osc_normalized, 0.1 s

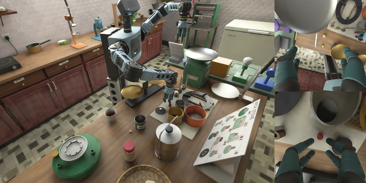R 451 -191 71, 0 0 -100, -7 -100 0, 29, tips 18 -23 131, 19 22 131, -19 23 131, -19 -23 131. L 435 184 418, 0 0 -100, 0 -100 0, 112, tips 19 66 131, 19 -66 131, -19 -66 131, -19 66 131. Base. Camera 599 -1045 815, -34 71 -61, 92 39 -5

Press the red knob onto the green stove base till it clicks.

[-0.005, -0.002, -0.048, 0.000, 0.000, 0.000, 0.48, 0.000, 0.000, 0.000, 0.000, 0.000, 0.000, 0.000, 0.000, 0.000, 0.000, 0.000, 0.000, 0.000, 0.000, 0.000, 0.000, 0.000, 0.000, -1.00, 0.000, 0.000, 0.000, 0.000, 0.000, 0.000, 0.000, 0.000, 0.000, 0.000, 0.000, 0.000, 0.000, 0.000, 0.000]
